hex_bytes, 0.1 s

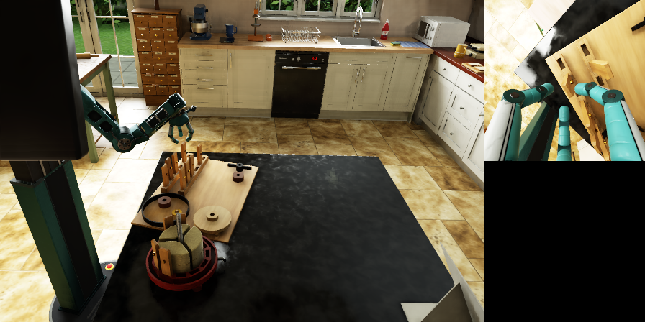R -269 786 1470, 4 99 16, 27 15 -95, 42, tips 0 -29 153, 25 14 153, -25 15 153. Base. Camera 952, 1 53 85, 100 -2 0

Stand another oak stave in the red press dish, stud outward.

7EB81887C82780E816C9180081A8007E67F380081A7F3800800800800
